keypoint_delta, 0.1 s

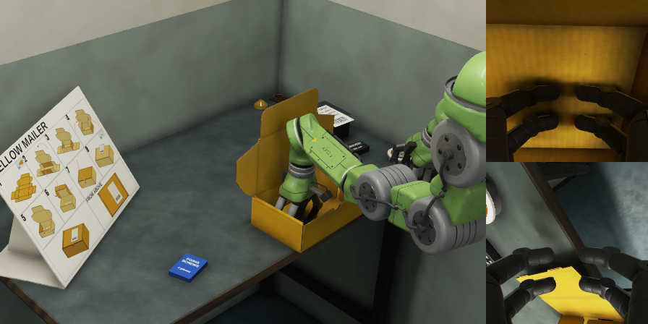R 443 1039 1729, -31 90 30, 20 37 -91, 24, tips 19 -20 131, 18 20 130, -18 21 131, -18 -20 131. L 162 1075 1555, -2 100 2, -70 0 -71, 15, tips 19 15 130, 18 -15 130, -18 -17 131, -18 16 131. Base. Camera 1876, 2 50 86, 100 -3 0

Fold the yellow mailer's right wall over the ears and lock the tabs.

R498501501500499504502502496t500498500i500503501m500502500r500497500 L501514497486500484515501513t500509506i500489506m500498501r500501502 B500500500
